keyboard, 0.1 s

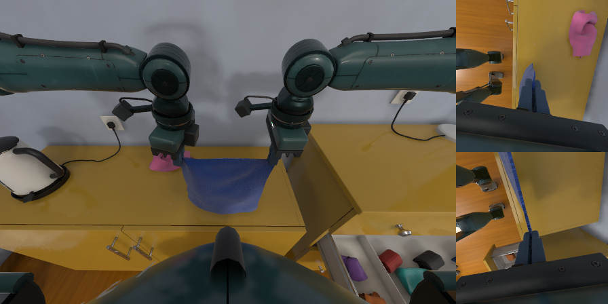R 111 269 263, 0 99 11, 0 -11 99, 3. L -122 271 262, -17 98 10, 16 -7 98, 4. Base. Head 0 43. Camera 799, 0 68 73, 100 0 0

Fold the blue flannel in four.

R> f6 s1 x3 L> f7 s1 x4
